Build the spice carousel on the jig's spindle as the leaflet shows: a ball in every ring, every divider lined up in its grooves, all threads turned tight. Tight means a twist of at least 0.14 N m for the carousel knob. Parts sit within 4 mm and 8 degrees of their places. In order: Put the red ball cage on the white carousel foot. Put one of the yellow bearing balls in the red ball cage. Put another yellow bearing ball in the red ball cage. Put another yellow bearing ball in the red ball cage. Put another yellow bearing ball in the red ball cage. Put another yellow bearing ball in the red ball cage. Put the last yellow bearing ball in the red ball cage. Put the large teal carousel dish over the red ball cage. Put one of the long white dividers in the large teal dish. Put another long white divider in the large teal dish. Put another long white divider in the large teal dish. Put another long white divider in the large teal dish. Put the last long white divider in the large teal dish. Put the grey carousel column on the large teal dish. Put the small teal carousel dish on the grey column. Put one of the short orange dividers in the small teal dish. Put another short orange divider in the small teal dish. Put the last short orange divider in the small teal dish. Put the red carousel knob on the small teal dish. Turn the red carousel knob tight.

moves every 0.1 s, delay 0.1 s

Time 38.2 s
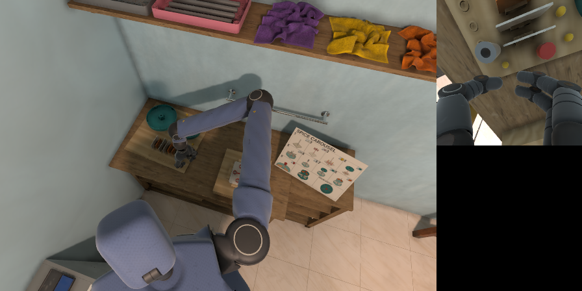C561 R444829400502600501571497570023t500476658i515522660m485522660e536694407

R493510500
R499506499
hold
R499499499
hold
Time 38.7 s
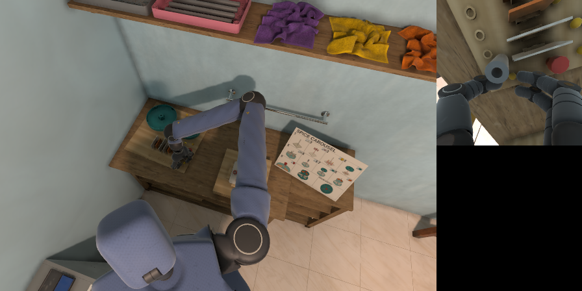C561 R441833401502600501570498571023t500476658i515522660m485522660e534696408

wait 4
R500499499
hold
hold
hold
R500500500t500501500
R501502501500499501500t500503499i500498499m500498499
R501503501t500501500i500500501m500499500
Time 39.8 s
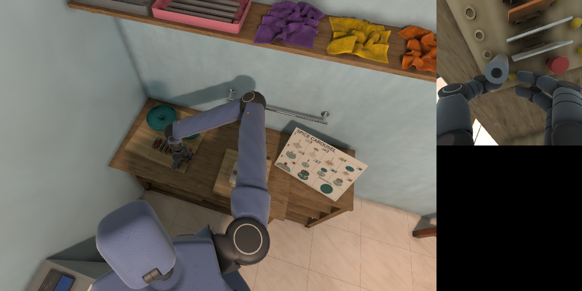C561 R442834401502600501570498571023t500477658i515522660m485522660e535697408

R501504501t500502499i500498499m500498499
R500504501t500504498i500497499m500497499
R500503500t500499500i500500501m500500501
R499503500t500501500i500499500m500499500
R499504499t500498502i500501501m500501501
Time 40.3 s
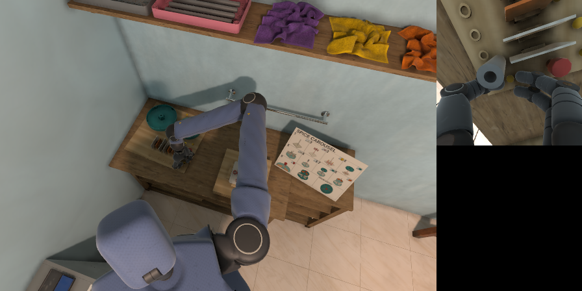C561 R442836402501600501570498572018t500479657i515520660m485520659e535699407

R500504499t500501500i500498499m500499499
R500504499t500501501i500499501m500499501
R500504499t500501500i500499500m500499500
R499504498t500503499i500498499m500497499
R499504499t500500501i500499500m500499500
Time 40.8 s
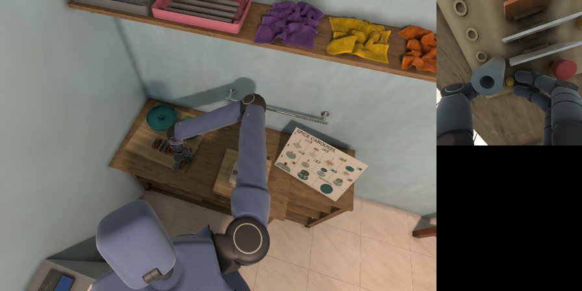C561 R442839402501600501570498572017t500480658i515519660m485519660e535701407

R500504499
R500499499m500501501
hold
Rt500498501
hold
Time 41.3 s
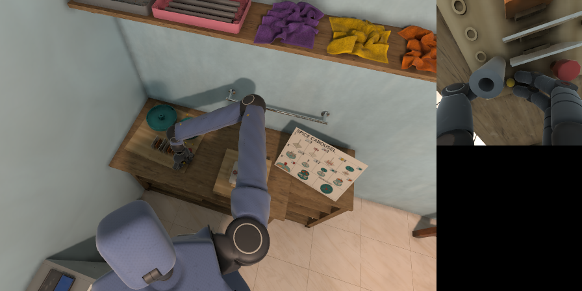C561 R442840402501600501570498572015t500481658i515519660m485518660e535701407

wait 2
Rt500500501i500498500m500499500
Rt500504501i500495500m500496500
hold
Rt500504500i500495500m500495500
Rt500503500i500495500m500495500
Rt500503500i500495500m500495500
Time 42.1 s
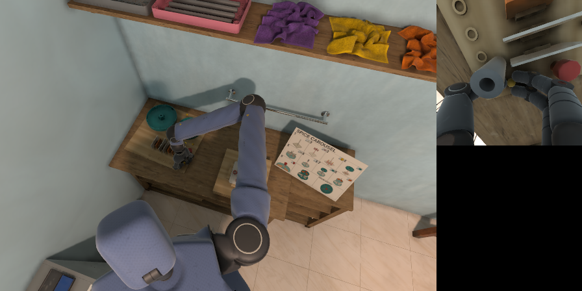C561 R442840402501600501570499572005t500485658i515513660m485513660e535701407

Rt500498500i500498500m500495500
Rt500500499m500500499
Ri500500499
Rt500503499i500499499m500500499
Rm500499500
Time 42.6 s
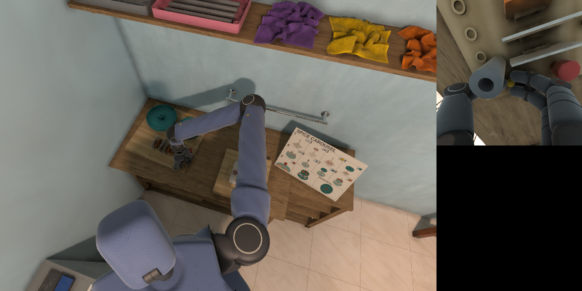C561 R442840402501600501570498572004t500485658i515511660m485512659e535701407

Rt500502500
hold
hold
R500489499
R504478498
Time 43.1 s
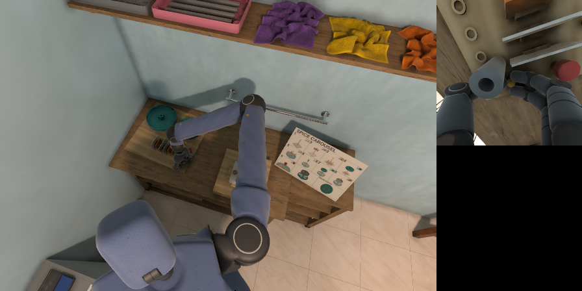C561 R442839402501600501570498572004t500485658i515511660m485511660e535700407

R519471494
R535471490
R548476486500499500500
R555483485
R558487484e558488483
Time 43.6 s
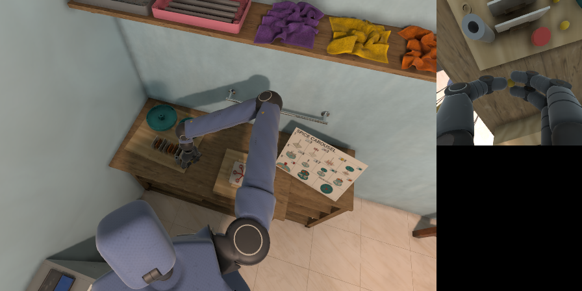C561 R462826397501600502569498572004t500485658i515511660m485511660e557691403

R558488484500499499500
R558487484
R558488484
R559487484
R558487485499499499500e562492463
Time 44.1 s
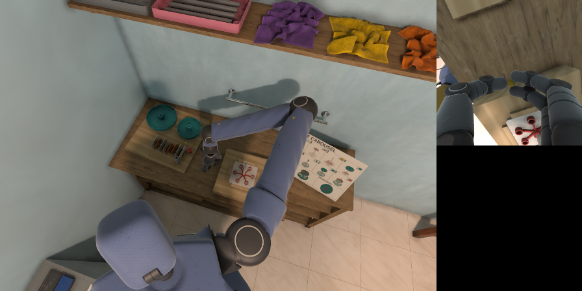C561 R494820388501600502568498573004t500485658i515511660m485511660e590687389

R557487485e558494460
R553489485e555498458
R545493487500500499500e547500461
R535499490
R520505495
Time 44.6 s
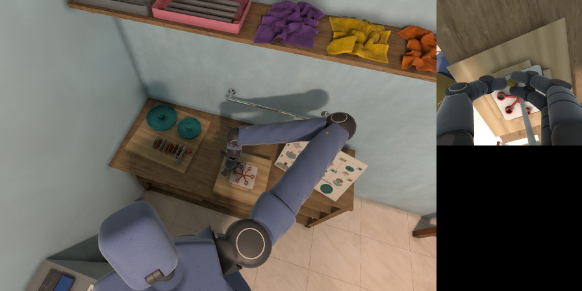C561 R521816381501600502567498574004t500485658i515511660m485511660e617685368

R508508498
R502506499
R500502499
hold
hold
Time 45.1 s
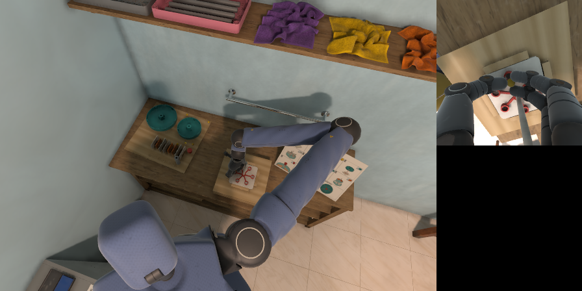C561 R523819381501600502568498574004t500485658i515511660m485511660e618687366

hold
hold
R499499499
hold
hold
R498499499
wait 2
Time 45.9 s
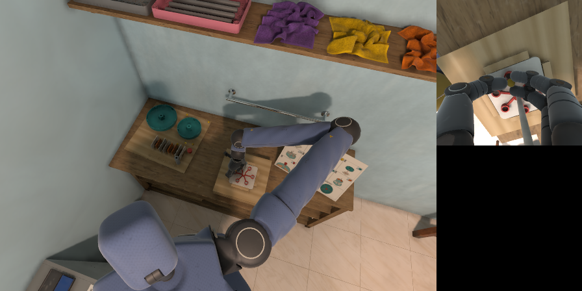C561 R523819381501600502568498574004t500485658i515511660m485511660e618687367

hold
R499504497
R499510497
R499512497
R499509498
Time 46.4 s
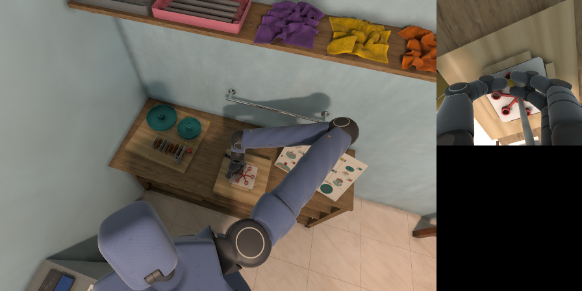C561 R523823380501600502568498574004t500485658i515511660m485511660e617689368

R499504498500499500500
R499500499
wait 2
Rt500501500i500499500m500499500
Rt500498500i500503500m500502500
Rt500496500i500506500m500506500
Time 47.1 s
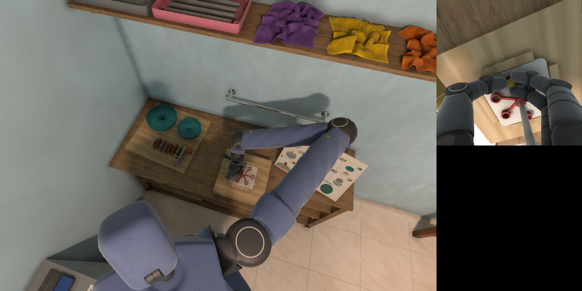C561 R523824380501600501567498574004t500485658i515511660m485512660e617690368

Rt500495500i500507500m500507500
hold
hold
hold
hold
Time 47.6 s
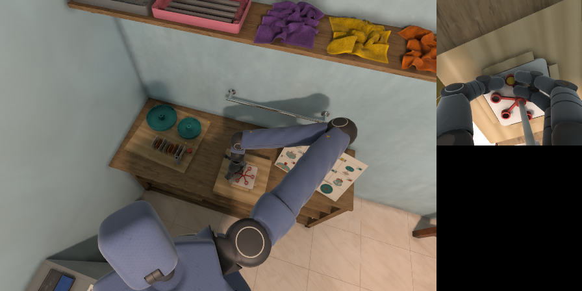C561 R523824380501600501567498574016t500480658i515518660m485519660e617690368

R499494499
R499484500500501500500
R495478509500503500500
R489479523500507500500e489486509
R482487538500511499500
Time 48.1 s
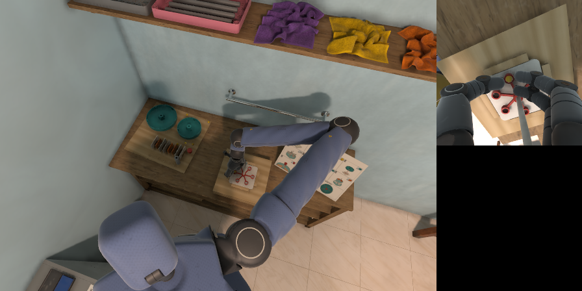C561 R521817385501600502571498571016t500480658i515518660m485519660e615686369

R478497546500513500500
R478504549500514500500
R479506549500514500500e473501522
R479506549501514500500e471500522
R478505549501514500500
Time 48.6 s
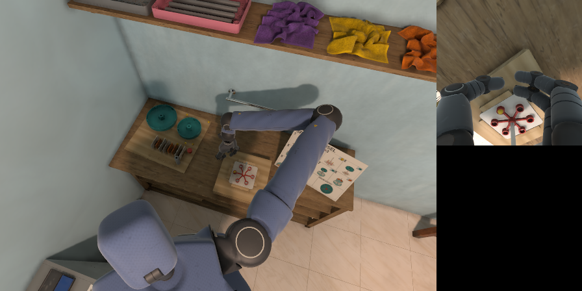C561 R509819412502600500586498550016t500480658i515518660m485519660e599684382

R478505548501514500500
R478505549501514500500
R478505550501514500500
R478505550501514500500e465506519
R479505548502514500500
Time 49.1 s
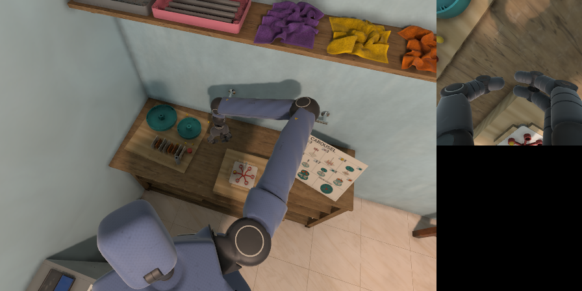C561 R498823439502600499597498526016t500480658i515518660m485519660e581688394

R478505549502514500500
R478505549501514500500
R478505548501514500500
R479505548502513500500
R481506545502513500500
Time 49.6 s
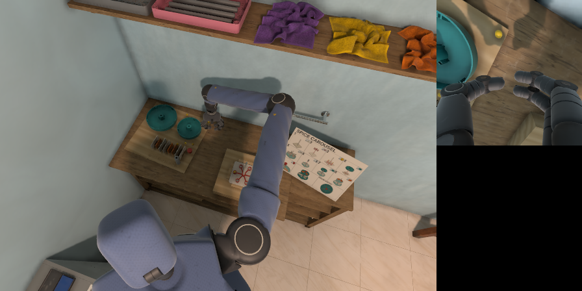C561 R486826466502600499600498500016t500480658i515518660m485519660e559694403

R483507540502512500500
R486509532502509499500
R490511521501506499500
R495511510
R499508501502501500500
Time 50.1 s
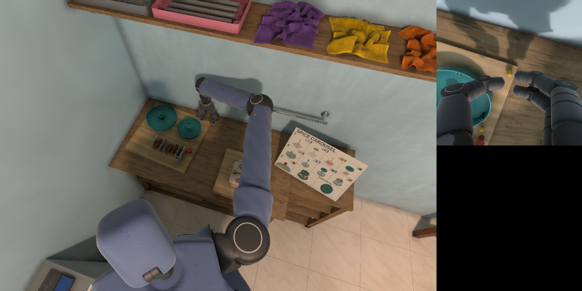C561 R480832482503600498599497484016t500480658i515518660m485519660e542701406

R500503499
R500499499
hold
hold
hold
hold
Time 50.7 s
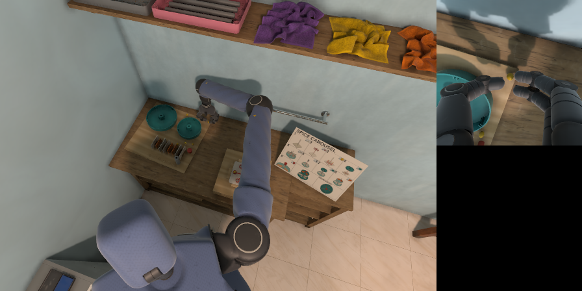C561 R480834482502600500599498484016t500480658i515518660m485519660e542701406

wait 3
R500497499
hold
hold
R500499498
hold
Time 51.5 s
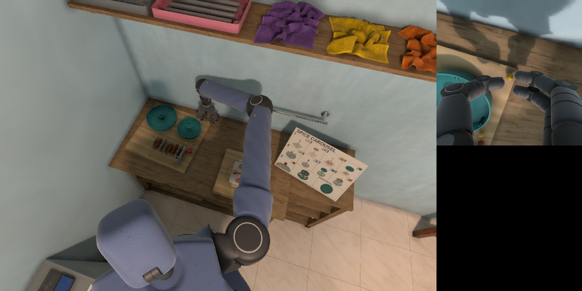C561 R480833482502600500599498484016t500480658i515518660m485519660e543701406

R500499499
R499501499
R499503499499500500500
R499504499
R499504499
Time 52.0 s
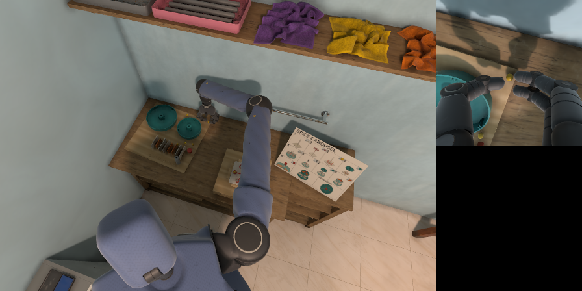C561 R480835482502600499599498484016t500480658i515518660m485519660e541702406

R499504499
R500503499
R500503499
R500504498
R499504498
